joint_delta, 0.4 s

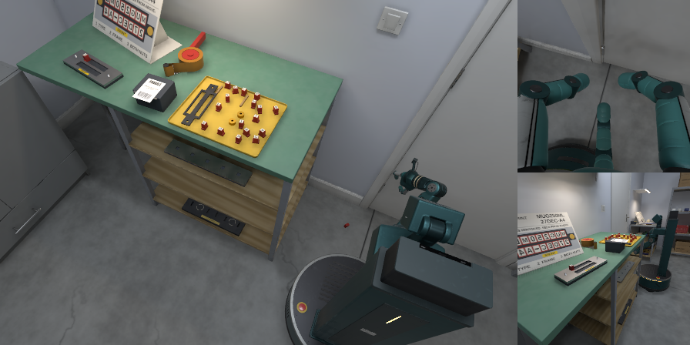R joints 20 38 103 58 -103 112, 613 -59 512, 49 10 -86, -24 -94 -25, 41, tips 0 -29 152, 25 14 153, -25 14 152. Torso joints 124. Base. Camera -494 321 1836, 54 18 -82, 39 -92 5

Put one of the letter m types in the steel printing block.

R500507502502495508499t500500500i500500500m500500500 T457 B500500500
